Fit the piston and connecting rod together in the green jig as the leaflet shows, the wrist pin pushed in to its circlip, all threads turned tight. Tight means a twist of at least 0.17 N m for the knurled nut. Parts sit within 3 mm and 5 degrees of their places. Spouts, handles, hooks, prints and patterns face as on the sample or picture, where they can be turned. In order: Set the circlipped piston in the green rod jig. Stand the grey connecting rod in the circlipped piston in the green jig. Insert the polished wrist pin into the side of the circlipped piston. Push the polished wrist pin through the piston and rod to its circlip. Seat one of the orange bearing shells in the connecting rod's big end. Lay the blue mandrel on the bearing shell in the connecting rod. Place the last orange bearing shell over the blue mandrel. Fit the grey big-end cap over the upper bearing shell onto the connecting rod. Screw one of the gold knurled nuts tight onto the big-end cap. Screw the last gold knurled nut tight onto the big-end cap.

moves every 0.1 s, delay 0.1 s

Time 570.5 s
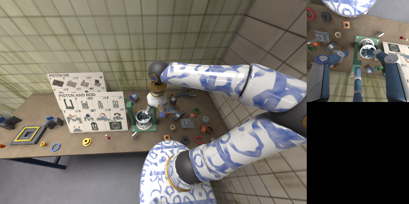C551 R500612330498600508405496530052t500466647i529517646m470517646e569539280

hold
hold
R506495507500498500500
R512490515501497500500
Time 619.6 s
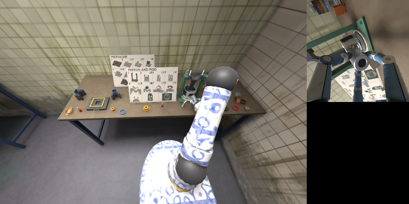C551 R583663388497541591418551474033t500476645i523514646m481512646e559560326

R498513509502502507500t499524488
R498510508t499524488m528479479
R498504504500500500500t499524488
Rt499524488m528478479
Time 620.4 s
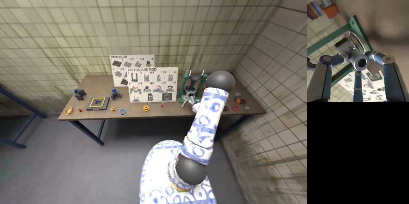C551 R582668392496540592414546476033t500476645i524514646m481512646e561565330

Rt499524488m527479479
Rt499524488
Rt499524488
R500498502500500500500t499524488
R500497504t499524488
R500497506499500500500t499524488m528478479
R500497506t499524488
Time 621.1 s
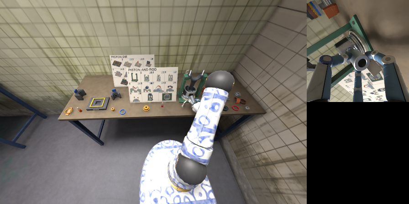C551 R582668394496541591414546475033t500476645i524514646m481512646e561565330

R500498505499500500500t499524488m527478479
R500498505t499524487
R500498505t498524487i477487488
R499498505500500500500t498524487
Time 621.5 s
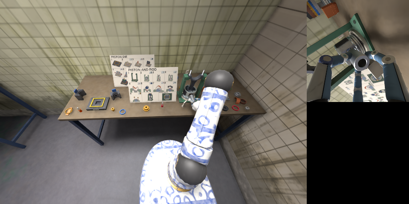C551 R582667396496542591414545475033t500476645i524514646m481512646e560564330

R499499505t498524487
R500499505t498524487
R500499505t498524487
R500499505t498524487
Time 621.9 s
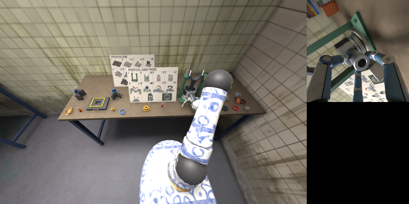C551 R582667398495542591414545475033t500476645i524514646m481512646e559565330

R500498506t498523488m526479481
R499499507t498523488m525479481
R499499509t498522489
R499500510t498521489
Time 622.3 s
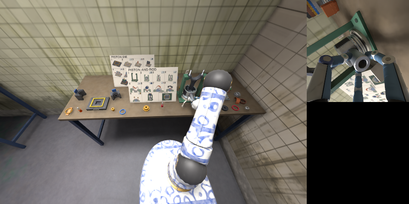C551 R582667400496542591414545475033t500477644i523514645m482513646e559565331

R499500512t498521490i477487489m524477482
R499501513t500520491i471483483m527481481
R499500513
R498501515
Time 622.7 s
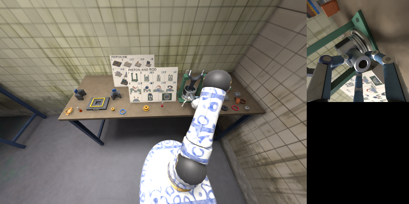C551 R582667401496542591414545475032t500477644i524513645m483514645e559565332

R498501515
hold
hold
hold
hold
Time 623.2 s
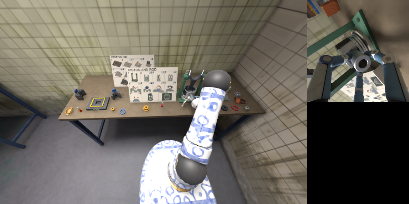C551 R582667402496542591414545475032t500477644i525512645m484515644e558565332

hold
R498501506
R498501501
R498500496
R498500492
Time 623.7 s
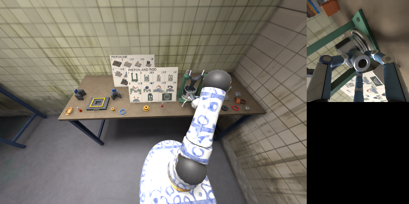C551 R582667401496541591414545475032t500476644i525512646m484514645e558565331

R499500488
R500500485
R500500488t500522489i472485483m528483481
R500500493
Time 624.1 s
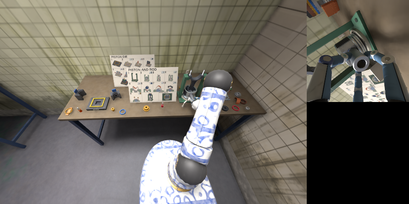C551 R582667397496542591414545475032t500476645i523512645m483513645e559564330

hold
hold
hold
R500499497503500500500
R500499496506501500500i472484484
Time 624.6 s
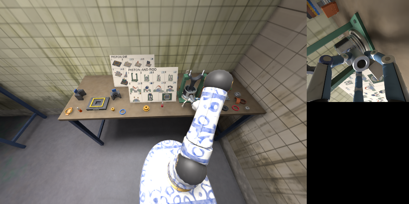C551 R582667396495542591414545475032t500476645i524512645m483514645e560565330

R500500495506502500500
R500500496506502500500
R500500497
hold
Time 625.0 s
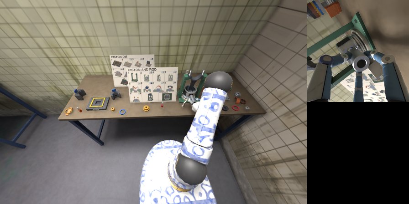C551 R582667395498534594414547481032t500476645i524511645m484514645e562568332

hold
hold
hold
R500498501
R499498503501501500500
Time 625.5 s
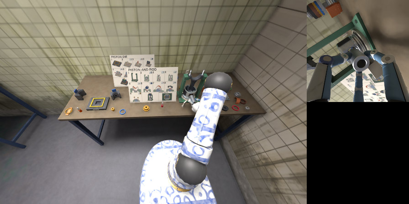C551 R582667395498534594414547481032t500476645i524511645m484514645e562568332

R498498505
R499499505501501500500
R500499505
R500499505
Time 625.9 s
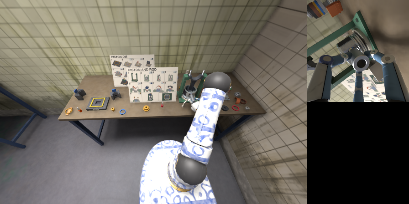C551 R581667397499533594414547482032t500476645i524511645m484514645e561568332

R499499505
R500499505
R500498505
R500499507
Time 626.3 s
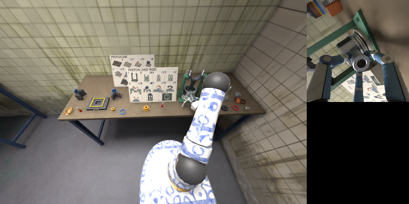C551 R581667399499533594414547482032t500476645i525511645m484514645e560569333

R499499509
R499499509
R499498510
R499499512
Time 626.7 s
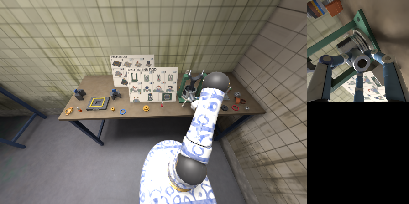C551 R582667401499533594413547483032t500477644i526511645m486515644e560569333

R499499513t500520491i469486483m523480483
R498500514
R498500515
hold
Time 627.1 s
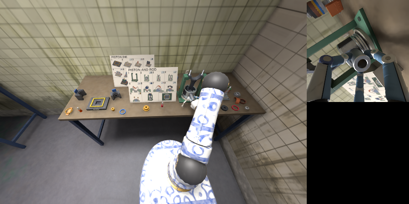C551 R582667402499533594413547483032t500477644i526510645m487516644e560569334

R498500513
hold
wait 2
R498500506
R498500500
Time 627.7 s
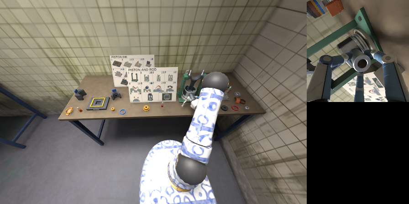C551 R582667403499533594413547483032t500477644i526510645m487516644e560569334

R498500495
R499500491
R499500487
R500499484
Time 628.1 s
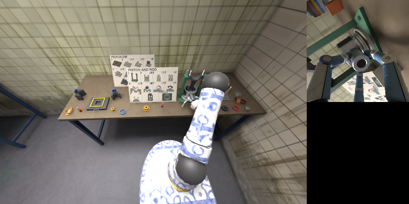C551 R581667400499532595414547483032t500476645i525510646m485514645e560569332

R500499487t500522489i471486483m526482481
hold
hold
hold
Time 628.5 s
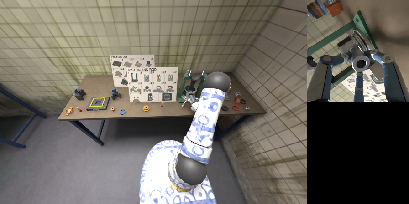C551 R581667396499533594414547483032t500476645i525510645m485515645e561568332

hold
hold
R500500500503501500500
R500500501505503500500
R500500502504502500500
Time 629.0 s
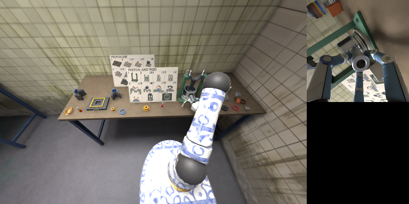C551 R581667396500531595413548485032t500477645i525510645m485515644e561570333

R500499504502501500500
R500499505i471485484m525482482
R500499506
R500498505
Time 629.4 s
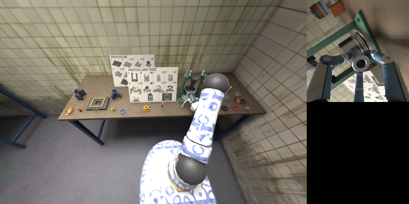C551 R581667398501528596413548487032t500477645i526510645m486515644e561571334

R500498506
R499500507
R499499508
R499499509
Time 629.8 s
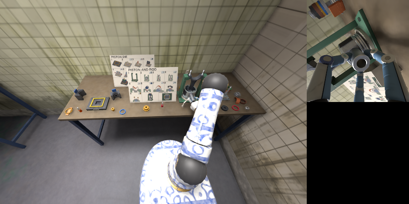C551 R582667400502528596413548487032t500477644i527509645m487516644e561571335

R499499510
R499500512i468487483m522480483
R498500513t500520491i467488483m521478484
R498500514
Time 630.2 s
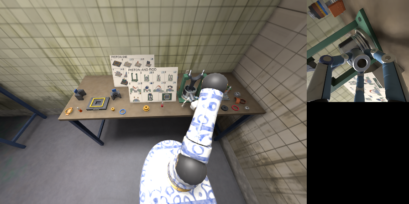C551 R582667402502529596413548487032t500478644i528509645m488517643e560571335

R498500515
R498500515
hold
hold
